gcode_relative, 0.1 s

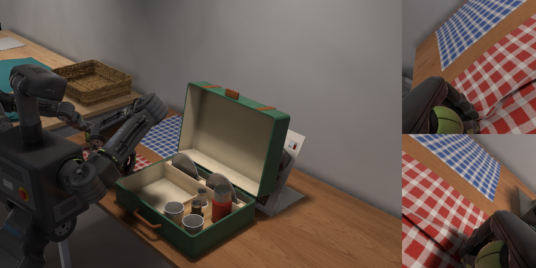R 416 37 20, 0 1 -100, 98 -17 0, 0, tips 13 42 123, 21 49 125, 4 48 124, -13 47 121, -28 49 109. L 456 264 20, 0 2 -100, -99 17 1, 0, tips 15 -38 125, 21 -53 126, 4 -49 126, -13 -47 122, -27 -49 110. Base. Camera -696 -1196 1021, 71 54 -46, 61 -79 1

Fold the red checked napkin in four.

T1 G91 G1 X-0.4 Y-0.2 Z7.0
T2 G91 G1 X-0.4 Y-0.2 Z6.7
